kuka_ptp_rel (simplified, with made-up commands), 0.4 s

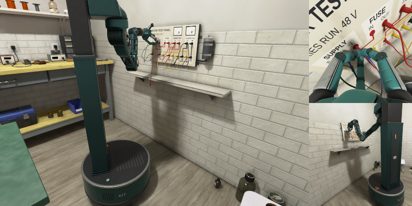R joints -63 46 122 -36 -78 157, 457 385 1116, 84 9 -53, -36 -63 -69, 1, tips 0 -6 152, 8 5 153, -9 5 152. Torso joints 518. Base. Camera -41 -1054 1133, 30 88 -37, 95 -32 1

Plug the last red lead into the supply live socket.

PTP_REL {A1 0.86, A2 0.19, A3 -1.51, A4 0.70, A5 1.16, A6 0.61}
GRIP(0.0)
